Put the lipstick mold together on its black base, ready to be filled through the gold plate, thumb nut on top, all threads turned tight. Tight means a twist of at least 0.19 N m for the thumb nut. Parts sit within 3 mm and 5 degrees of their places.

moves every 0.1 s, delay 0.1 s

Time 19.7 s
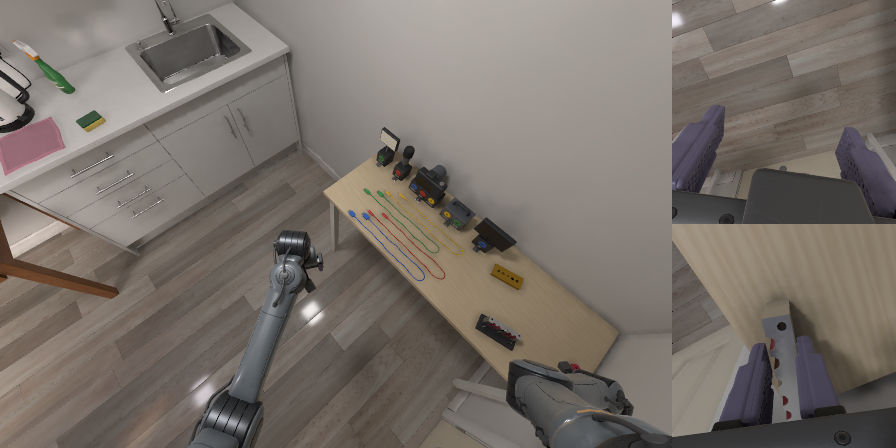C564 R672751217500600500592500540023e599647231 L478702305500600500597500522094e456649217

R500500500500500500477
hold
hold
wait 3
R500496500
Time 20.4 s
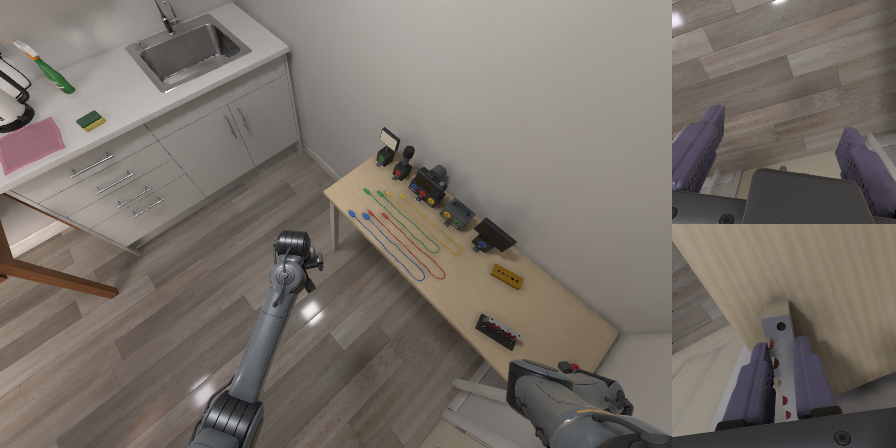C564 R672751217500600500592500540020e599647231 L478702305500600500597500522094e456649217

R500490500
R500477500500499500500
R499465501500496500500
R498459505500488500500
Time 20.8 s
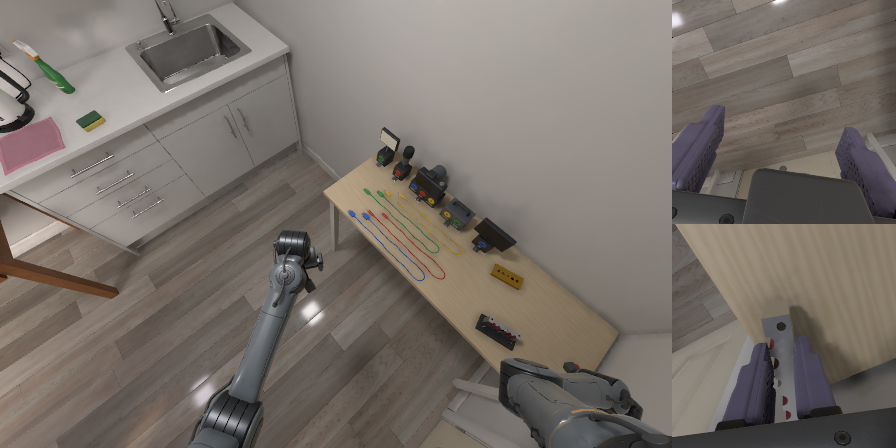C564 R672743217500600501591500541020e596648232 L478702305500600500597500522094e456649217

R496461509500478500500
R494473512500468500500
R492486515499460500500
R492494516499457500500
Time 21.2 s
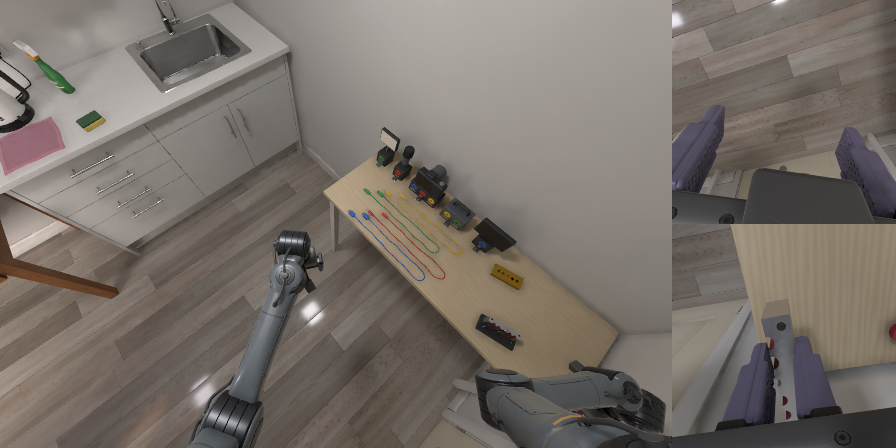C564 R669729221500600500569500573020e585651227 L478702305500600500597500522094e456649217

R492498516500456500500
R492500516500455500500
R491500517500455499500
R491500517500456500500
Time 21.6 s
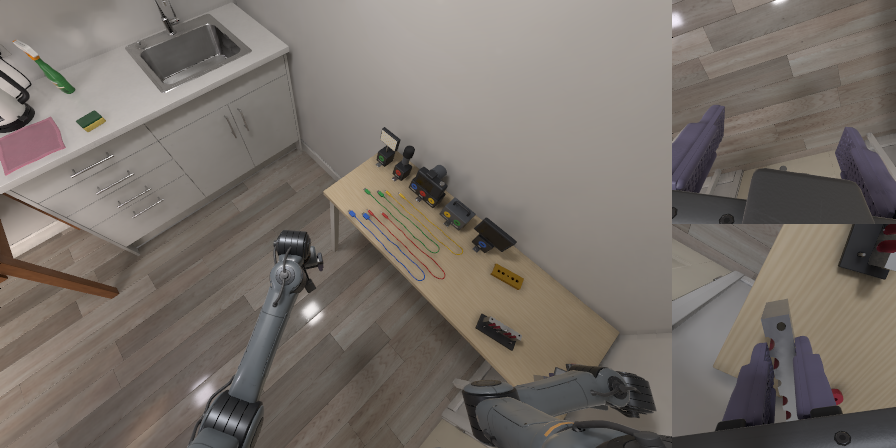C564 R665729229500600500506500600020e579653222 L478702305500600500597500522094e456649217

R492500516500456500500
R492499516500456500500
R491499517500456500500
R492499517500456500500
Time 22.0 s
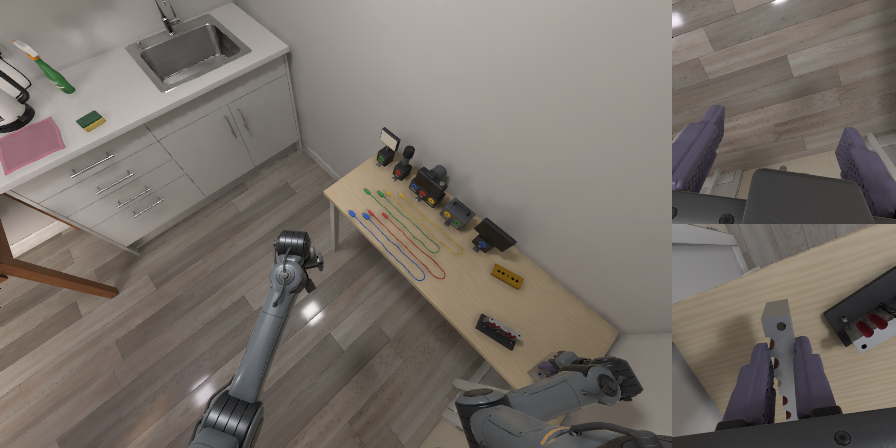C564 R661729236500600499441500581020e575653218 L478702305500600500597500522094e456649217

R492500516500456500500
R491500516500456500500
R491499516501456500500
R492499517501456500500
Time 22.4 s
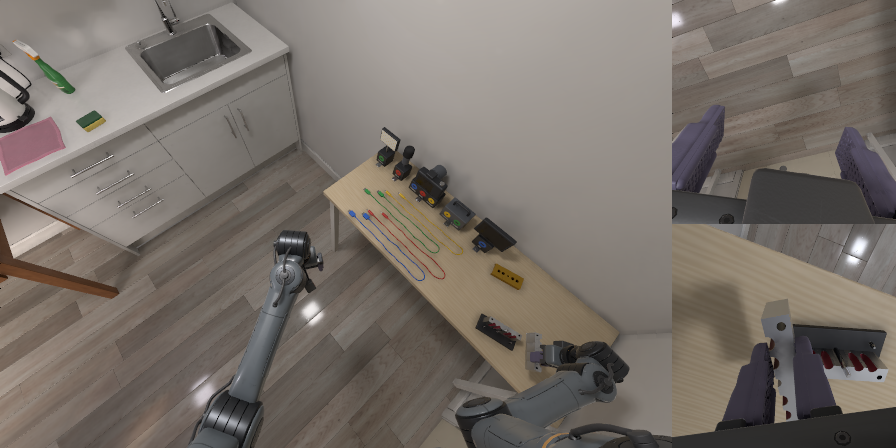C564 R658729243500600499406500533020e575653214 L478702305500600500597500522094e456649217

R492499517500456500500
R492499517500456500500
R492501516500457500500
R493506515500459500500
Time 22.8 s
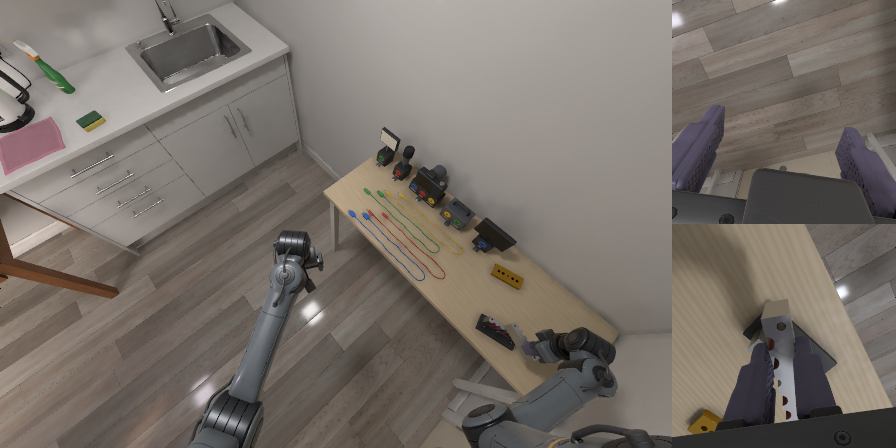C564 R653729251500600499409500457020e578653211 L478702305500600500597500522094e456649217

R493513514500463500500
R495522511500473500500
R497529507501483500500
R499523503501492500500
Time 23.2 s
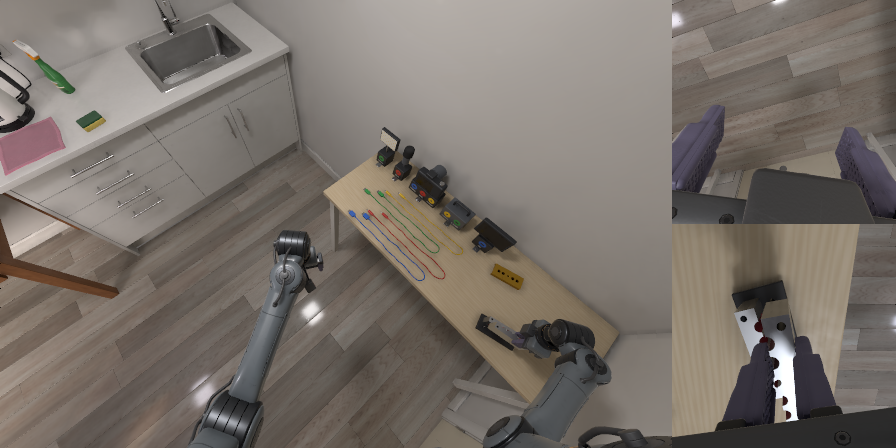C564 R651735256501600499439500421020e586651206 L478702305500600500597500522094e456649217

R499513500
R500505500
hold
hold
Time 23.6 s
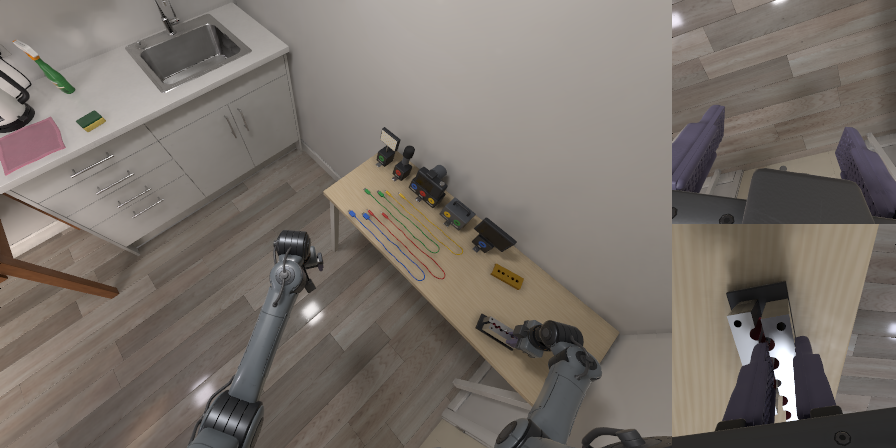C564 R650742257501600500444501417020e590650205 L478702305500600500597500522094e456649217

hold
R500499501500500501500
hold
hold
hold
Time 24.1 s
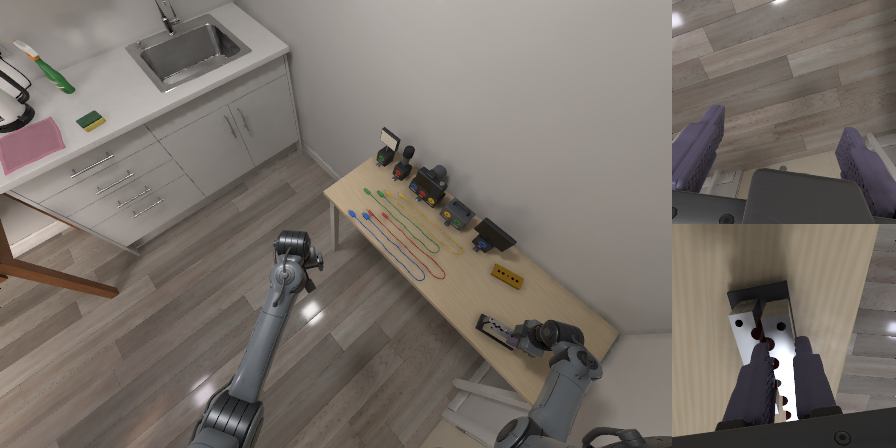C564 R650742257500600500444500417020e590650206 L478702305500600500597500522094e456649217

hold
R501500502
R503501503
R504501504
R503502504
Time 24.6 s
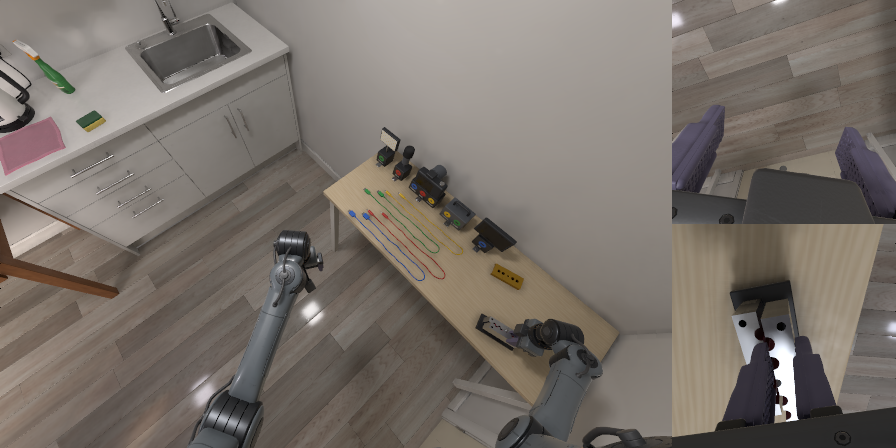C564 R651743258500600500444500417020e591650206 L478702305500600500597500522094e456649217

R502503503
R501503501
R500503500
R500504500
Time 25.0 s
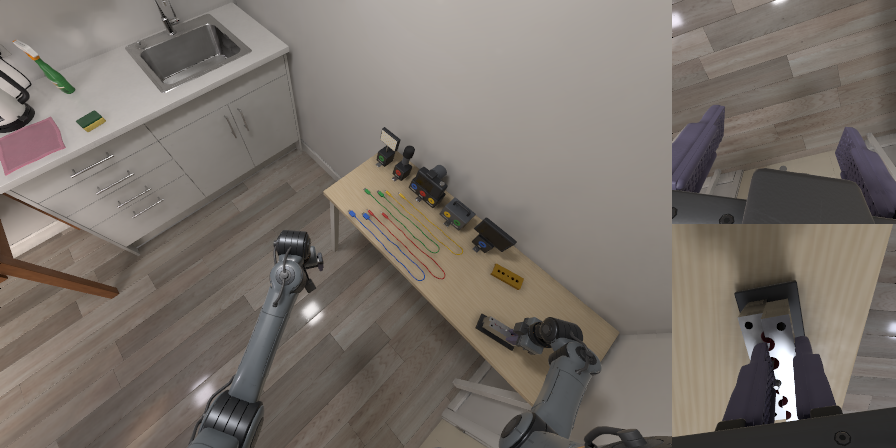C564 R652744259500600500444500417020e593650208 L478702305500600500597500522094e456649217

R500504500
R500503500
R500502500
hold
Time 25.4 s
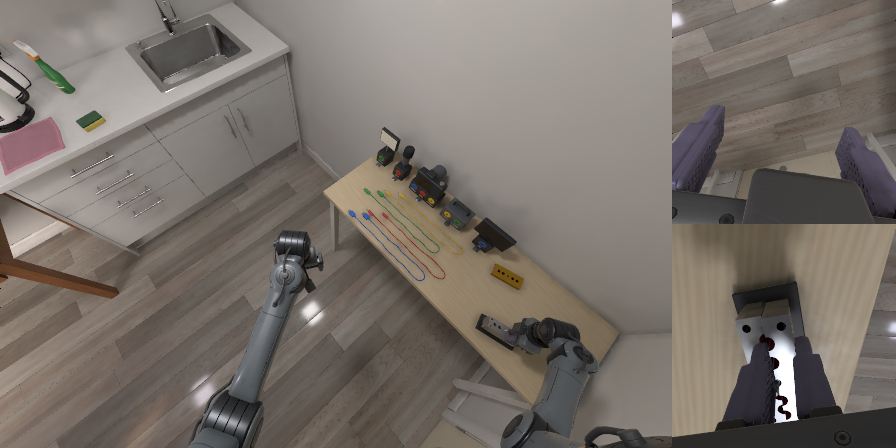C564 R652746259500600500444500417020e593650208 L478702305500600500597500522094e456649217

hold
hold
R500499500500500500509
hold
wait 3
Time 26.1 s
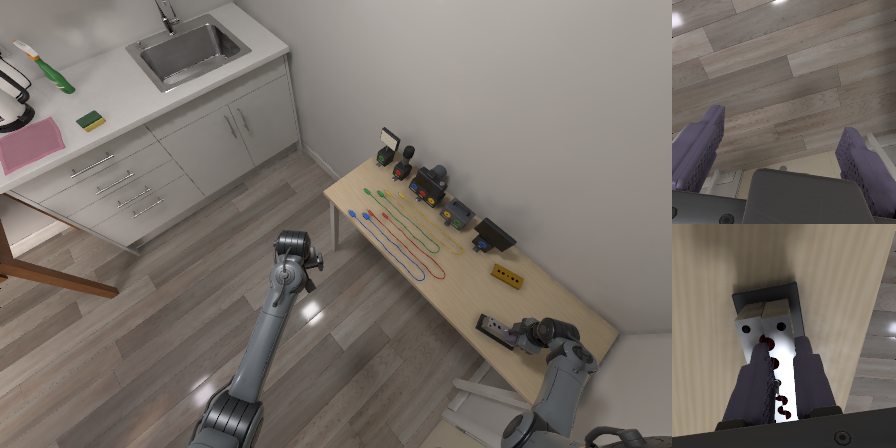C564 R652746259501600500444500417020e593650208 L478702305500600500597500522094e456649217

hold
hold
R500500500500500500510
R500500500500500500509
hold
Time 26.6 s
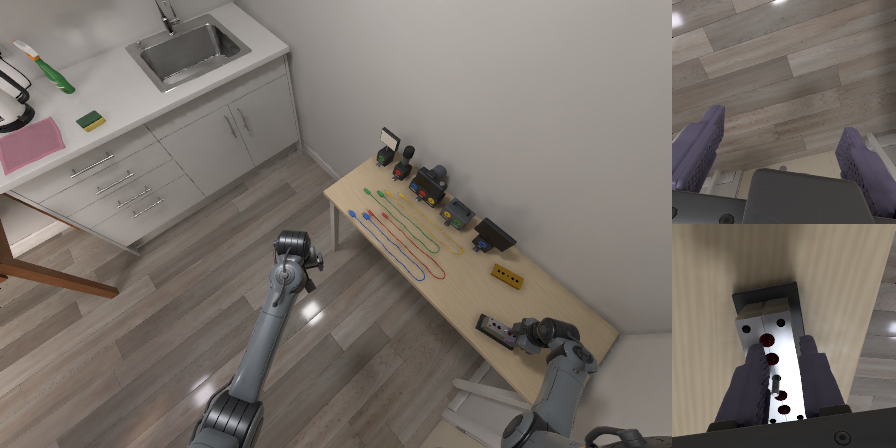C564 R652746259501600500444500417030e593650208 L478702305500600500597500522094e456649217

hold
hold
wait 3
R500497500e496501501
R500492500e494502501
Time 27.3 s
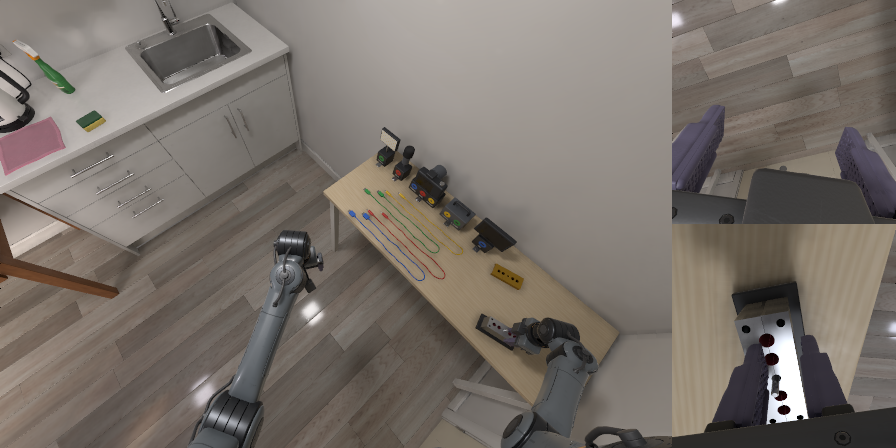C564 R652746259500600500444500417029e593650208 L478702305500600500597500522094e456649217

R500482500e491502499
R501470501500500500540e487503500
R503461506500500500540
R505457513500500500540
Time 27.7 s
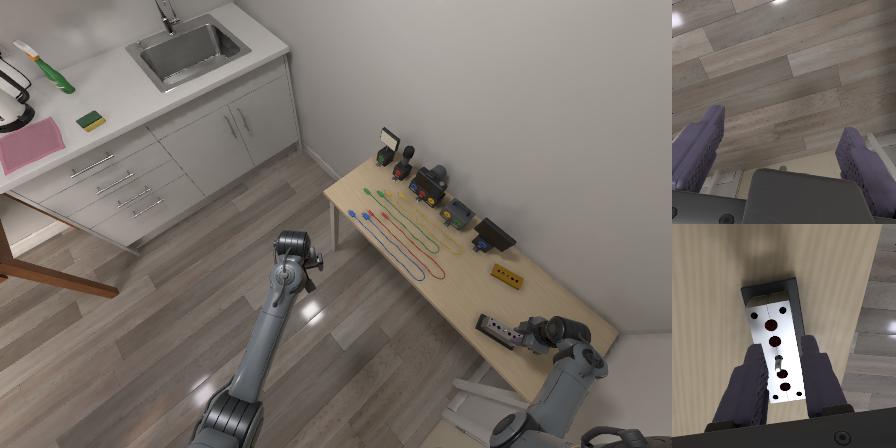C564 R652738259501600500444500417029e589651208 L478702304500600500597500522094e456649217

R510456524499500500540
R515457536499500501532
R520461546
R523469551500500500500
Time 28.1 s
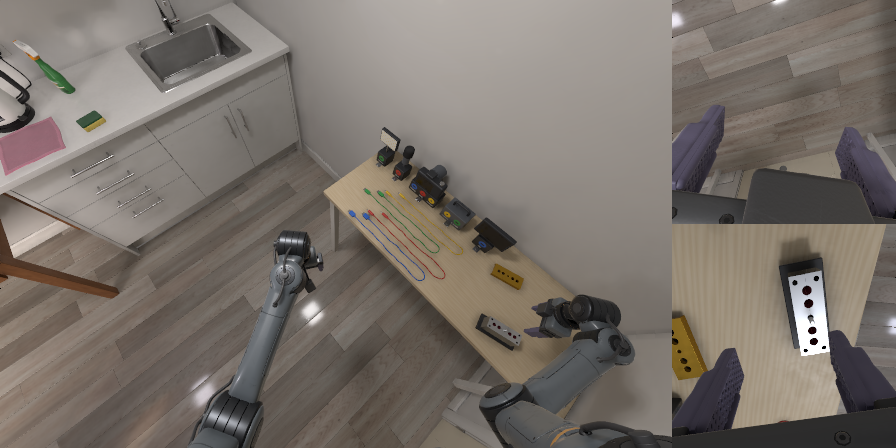C564 R657717272500600500444500417074e588651220 L478702305500600500597500522094e456649217

R523482553
R523492553
R522497552
R521500551
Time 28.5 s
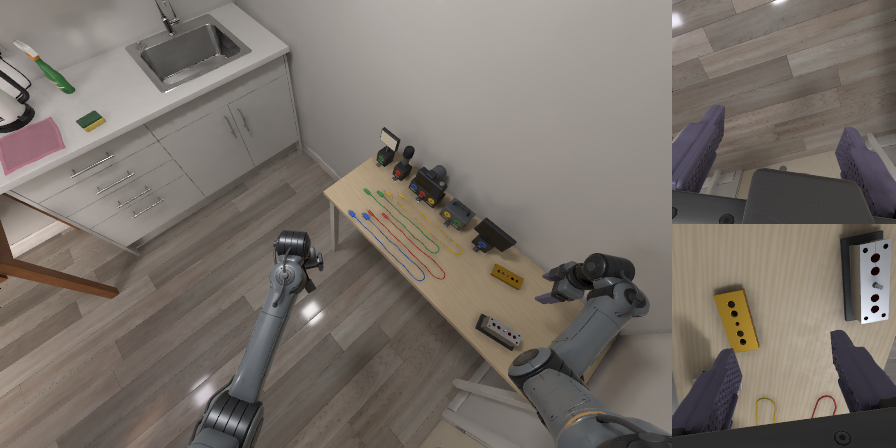C564 R667710295500600499444500417073e602645236 L478702305500600500597500522094e456649217

R518500543
R514500532
R508501519
R504500509
